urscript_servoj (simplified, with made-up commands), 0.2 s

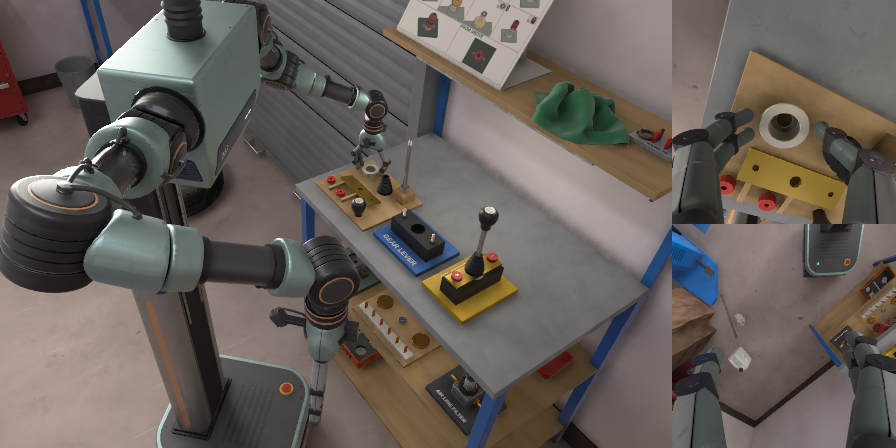R joints -17 112 121 -80 64 122, 394 -407 381, 0 0 -100, 0 100 0, 126, tips 0 -75 146, 12 74 147, -12 74 147. L joints -7 47 64 52 -66 137, 329 592 39, 0 0 -100, 92 -39 0, 64, tips 0 41 146, 12 -40 147, -12 -40 147. Torso joints 941. Base. Camera 495 -892 1152, -13 72 -68, 98 20 2
right: servoj([-0.2943, 1.9586, 2.1140, -1.3920, 1.1203, 2.1313])
right: rq_move(0)
right: set_thumb([0.000, -0.075, 0.146])
right: set_index([0.012, 0.074, 0.147])
right: set_middle([-0.012, 0.074, 0.147])
left: servoj([-0.1271, 0.8175, 1.1208, 0.9156, -1.1434, 2.3876])
left: rq_move(125)
left: set_thumb([0.000, 0.041, 0.146])
left: set_index([0.012, -0.040, 0.147])
left: set_middle([-0.012, -0.040, 0.147])
set_torso([0.941])
set_base([0.000, 0.000, 0.0000])

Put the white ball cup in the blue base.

left: servoj([-0.1261, 0.8168, 1.1201, 0.9151, -1.1435, 2.3873])
left: rq_move(141)
left: set_thumb([0.000, 0.036, 0.146])
left: set_index([0.012, -0.035, 0.147])
left: set_middle([-0.012, -0.035, 0.147])
set_base([0.000, 0.000, -0.0001])
